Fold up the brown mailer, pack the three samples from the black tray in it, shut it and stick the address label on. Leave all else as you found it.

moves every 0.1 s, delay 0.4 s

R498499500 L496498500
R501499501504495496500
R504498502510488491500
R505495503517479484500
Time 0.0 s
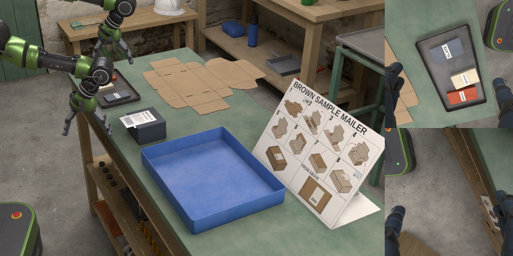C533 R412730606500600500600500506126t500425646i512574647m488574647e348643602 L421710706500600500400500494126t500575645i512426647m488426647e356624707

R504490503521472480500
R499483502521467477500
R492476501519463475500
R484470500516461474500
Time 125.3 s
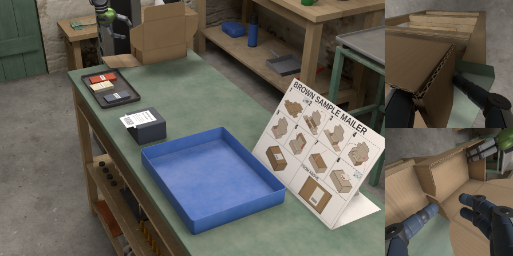C533 R422720801571569510567428519030t500476646i512523647m488523647e366685879 L480748831487590458589529535011t500514645i512486647m488486647e461686934

L500499501501500500500t500503501
L500498500
L500493500503500500500
L500487499505500499500
L501476497508499498500
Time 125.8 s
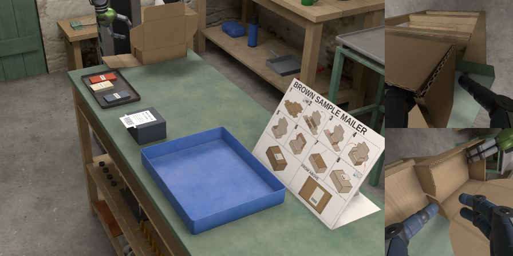C533 R422720802571569510567428519030t500476646i512523647m488523647e366685879 L480748831487590458589529535028t500523645i512478646m488477647e461686934

L501464495512499498500t500499500
L501455493515499498500
L501452492517499498500
L501457493516499498500
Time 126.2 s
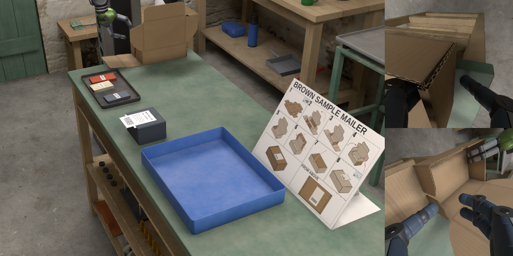C533 R422720801571569510567428519030t500476646i512523647m488523647e366685879 L480746831487591460589528536030t500525646i512477646m488477647e461686932

L500466495512499498500
L500478498508499499500
L500488500
hold
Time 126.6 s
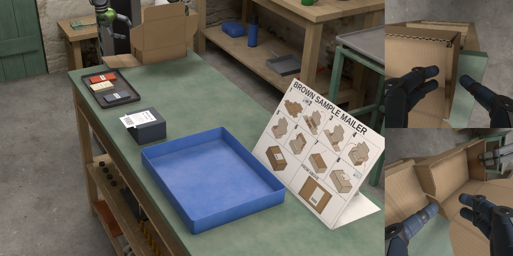C533 R422720801571569510567428519030t500476646i512523647m488523647e366685879 L481733829490596475589520540030t500524646i512477646m488477647e462684922

hold
hold
hold
hold
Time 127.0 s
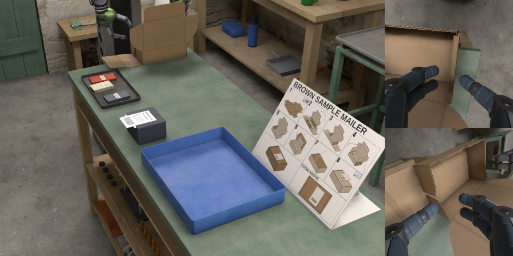C533 R422720801571569510567428519030t500476646i512523647m488523647e366685880 L481724827491599486589514543029t500524646i512477646m488477647e462682913

L501500501
L501501501
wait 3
R475508506504509498500t500496500i500504500m500504500 L486502485497501505500t500495500i500504500m500504500
R451517511508518496500t500488500i500512500m500512500 L472505469494501509500m500505500
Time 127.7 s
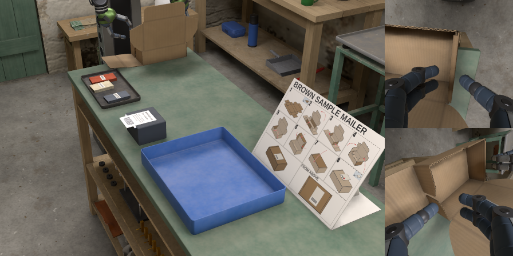C533 R422720801571569510567428519030t500476646i512523647m488523647e366685880 L481724827491599486589514543029t500524646i512477646m488477647e463681913

R433529514510525494500t500488500i500513500m500512500 L462508457492501513500t500495500i500505500
R432537513510526493500 L460514456492501513500t500495500i500505500m500505500
R440549509509524493500 L470530467493501511500t500495500i500505500m500505500
R450559506508521494500 L483546481t500495500i500505500m500505500
